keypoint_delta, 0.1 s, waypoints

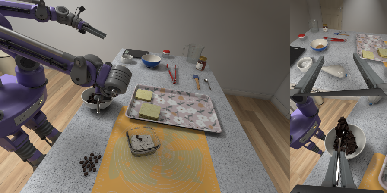R -160 419 570, -43 71 56, 90 28 34, 7. L -222 278 998, 92 38 3, 8 -12 -99, 80. Camera 523, 6 57 82, 99 -10 0

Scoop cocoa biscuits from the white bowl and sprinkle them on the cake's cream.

R505502476515500515504497507 L500500501499499498500499498
